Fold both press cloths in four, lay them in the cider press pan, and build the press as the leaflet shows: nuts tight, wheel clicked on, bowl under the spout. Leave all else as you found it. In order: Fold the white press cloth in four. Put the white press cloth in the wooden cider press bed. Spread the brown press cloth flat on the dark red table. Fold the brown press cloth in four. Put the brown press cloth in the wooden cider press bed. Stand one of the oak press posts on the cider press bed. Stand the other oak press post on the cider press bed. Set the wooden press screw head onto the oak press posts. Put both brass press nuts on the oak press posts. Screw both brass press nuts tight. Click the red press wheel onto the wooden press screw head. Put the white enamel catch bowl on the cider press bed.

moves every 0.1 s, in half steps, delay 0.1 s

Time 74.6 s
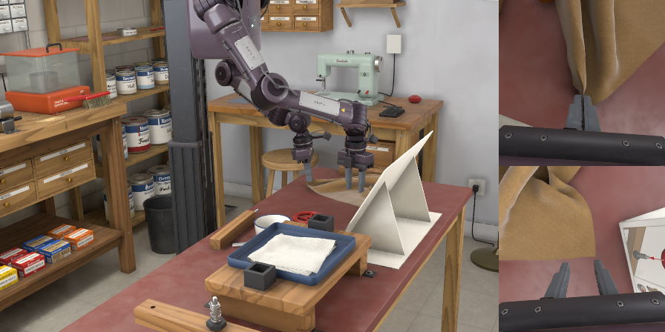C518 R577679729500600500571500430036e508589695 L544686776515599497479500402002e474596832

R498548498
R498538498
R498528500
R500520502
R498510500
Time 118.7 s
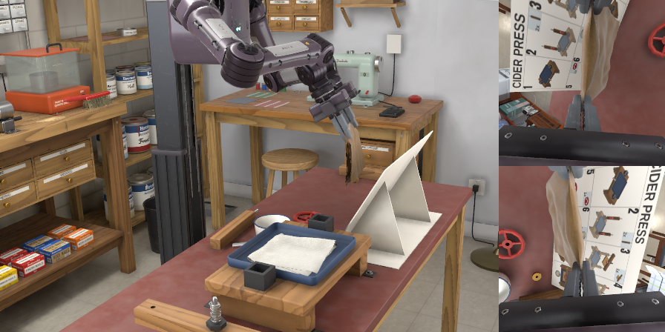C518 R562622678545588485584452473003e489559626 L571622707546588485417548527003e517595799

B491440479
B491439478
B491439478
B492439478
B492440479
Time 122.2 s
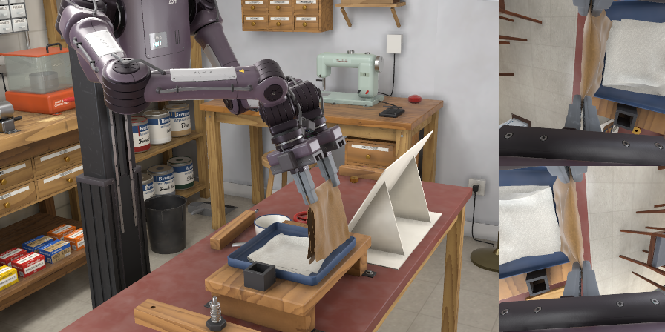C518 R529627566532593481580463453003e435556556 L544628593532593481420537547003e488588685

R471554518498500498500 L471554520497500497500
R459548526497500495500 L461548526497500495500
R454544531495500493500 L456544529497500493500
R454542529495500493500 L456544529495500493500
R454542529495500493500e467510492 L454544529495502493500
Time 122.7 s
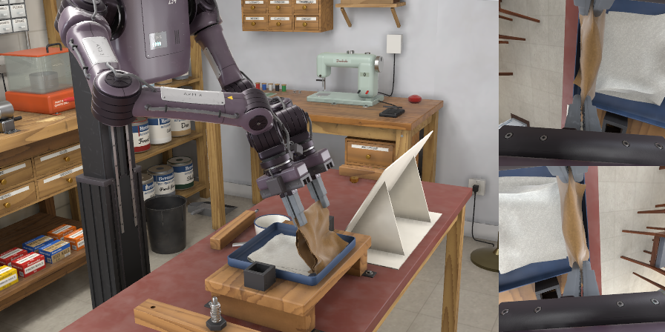C518 R521642571535591479579459454003e428562555 L537642597535591480421540546003e486592694

R452542530496500491500 L454540529495502493500
R452540530496500491500 L454540531494500492500
R450538530495500493500 L452540532494500492500
R452538530495500493500 L452538530495500493500
R454538529496500491500 L455538527495500493500
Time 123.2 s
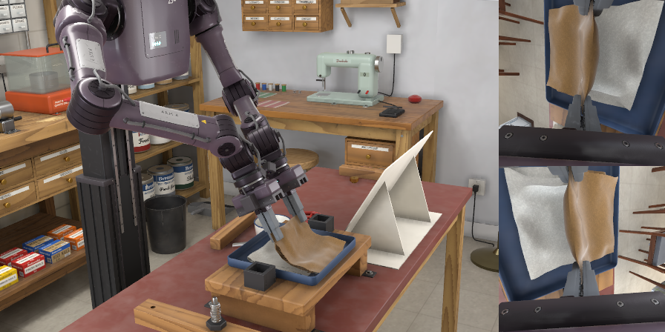C518 R508654578541588476576452455003e418565554 L524654605541587475425548545003e487594708

R462532524 L462532524497500495500
R471524520498500498500 L469524520
R483514511 L481514512
R493504505
hold
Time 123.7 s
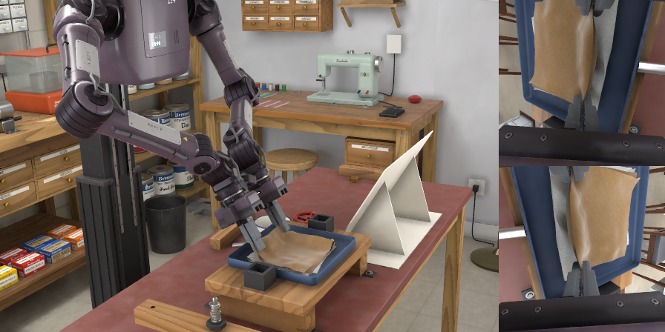C518 R499662584545585474574448457003e413566553 L515662610545585473426552543003e488594713

hold
R500498502500500500513 L500498502500500498513
hold
hold
hold
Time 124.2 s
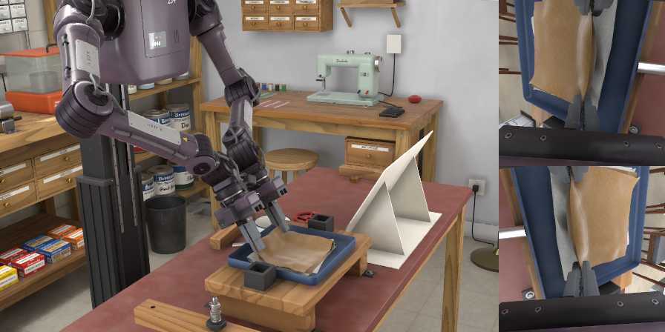C518 R499662584545585474574448457003e413566553 L515662610545585473427552544003e488593713

hold
hold
R497496503 L495498503
R483490511 L483490511
R469480520 L469478520
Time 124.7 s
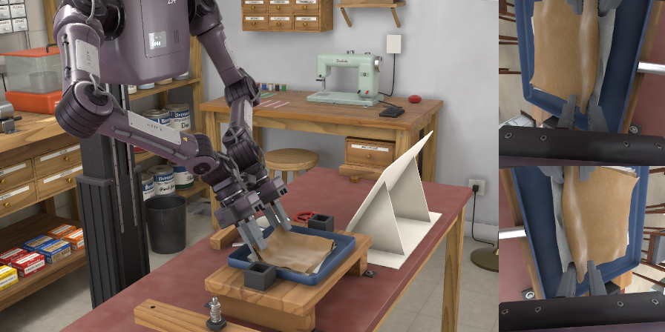C518 R499661584545585474574448457016e413566553 L514662610545585473427552544016e488593713

R462460524 L462460524
R461446528498500500503e478484487 L463448526498498500500
R465448537500506500500e485496494 L475448537495494503500
R470458551502512502509 L491456549492488506500
R473476574503520503500 L513474571483476511500
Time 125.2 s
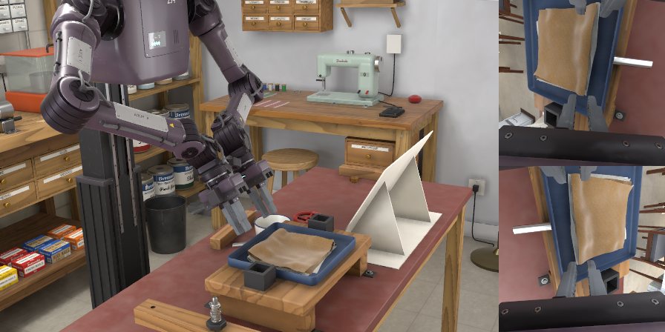C518 R489651591545585473573448455016e407564551 L506651617545585473426553541016e491591721

R476492595505528503506 L531492587475468513500
R478502606507532506500 L539502597472464514500e427496604
R478506604507532506506 L541502598472462516500e412492597
R481510602507528506500 L540502595474462517500e417482586
R485516601508520508506 L542502594474464515500e424474573
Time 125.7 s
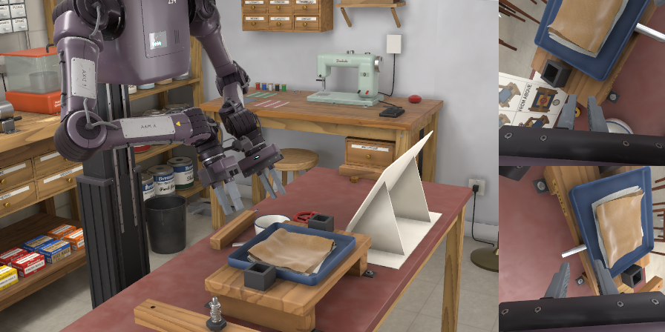C518 R483648615533589468561454435037e405586571 L514648640542584467412547506016e477589746

R489522600512498517500 L542502594472464514500e432468564
R493528603517476522505 L544502594472462516500
R492532605519466525500 L542500594474462517500
R494536605519464525506 L542500594474462515500
R495538603519466525500 L542500594472462514500
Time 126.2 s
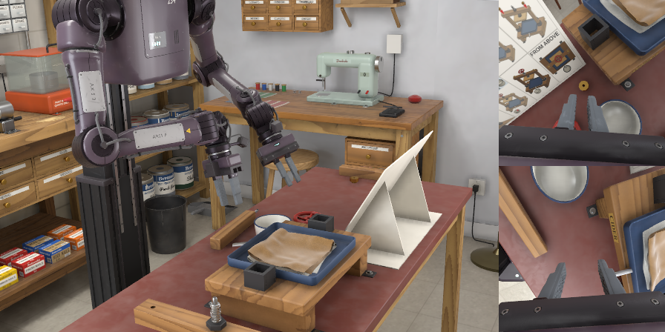C518 R481655644518597481572474436048e406598596 L525649666542581460411528463016e460580764

R496534598519468525500 L542500594472464516500
R496526581516474520500 L542500594474464517500
R495518556511482513500 L540498587476464515500
R496510528507490506500 L521498552486478509500
R497502505502496500503 L505498515
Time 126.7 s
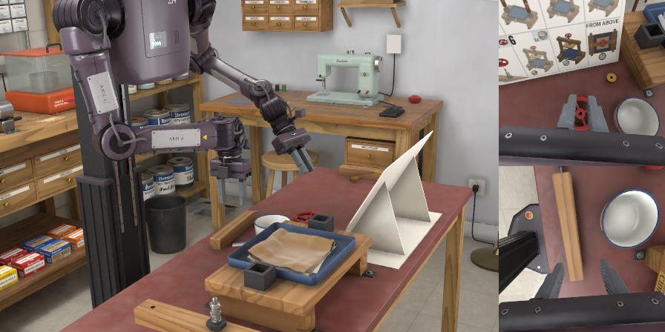C518 R480664668500600499590499456054e412600617 L538649692545577455428502431016e451571772

L498498498
L498498498500500498500
hold
hold
hold
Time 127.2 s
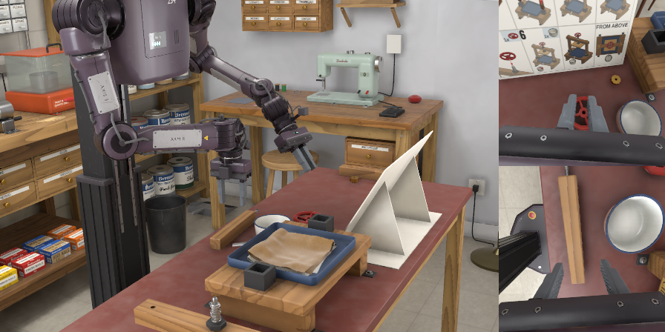C518 R480664669500600500590500457057e413600617 L539649694546576455430500429016e451571772

hold
L497498497
hold
hold
hold
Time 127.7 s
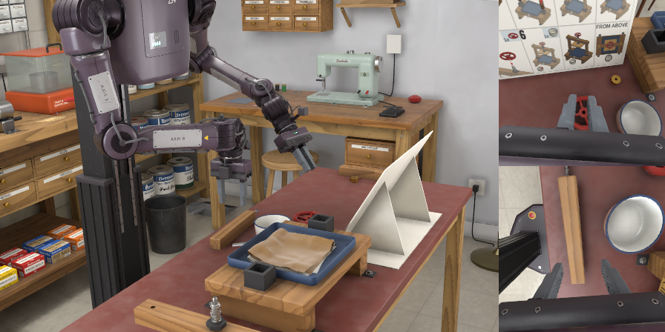C518 R480664669500600500590500457057e413600617 L538649694546576455430500429016e451571772

hold
L498498498
R498500498
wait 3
B499504500
B496514499
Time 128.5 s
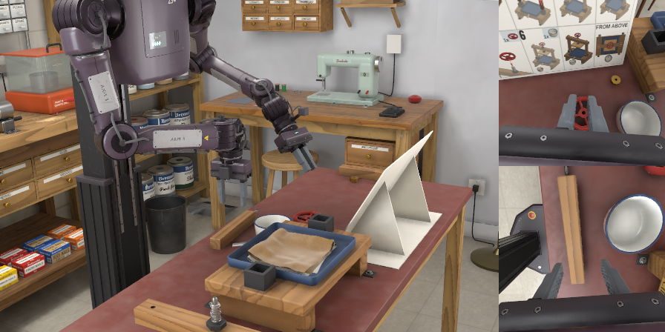C518 R480664669500600500590500457057e413600617 L539649694546576455430500429016e451571772

B492526497
B489535496
B489536497
B492528498
B496515499
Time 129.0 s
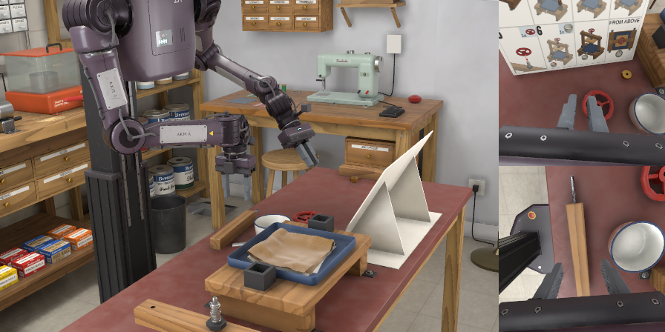C518 R483664683500600500590500456057e416600631 L542649707546576454429500429016e455571786

hold
hold
R495498493
hold
hold
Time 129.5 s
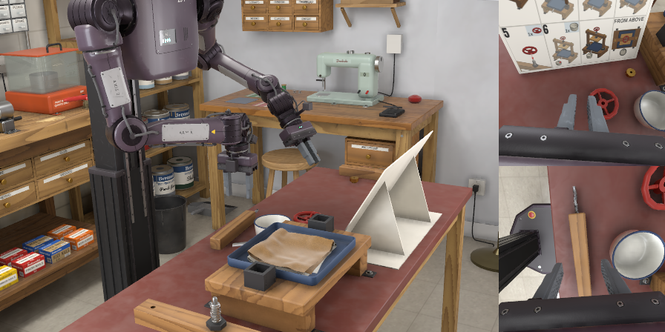C518 R484664684500600500590500456057e416600635 L543648709546576454429500429016e456571789

hold
hold
hold
hold
R497502497
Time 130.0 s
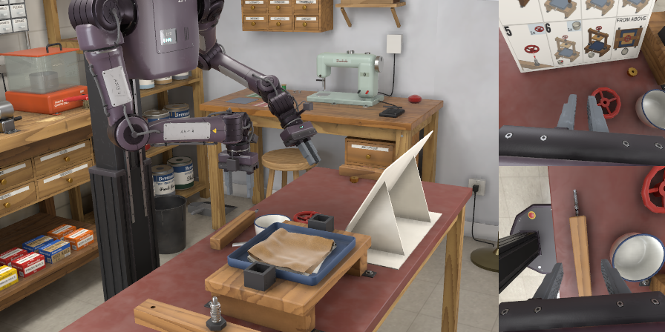C518 R484664686500600500590500456057e416600635 L543649711545576454429500429016e456571789

R498524498
R499546496
R497554493
R495550493
R497530495
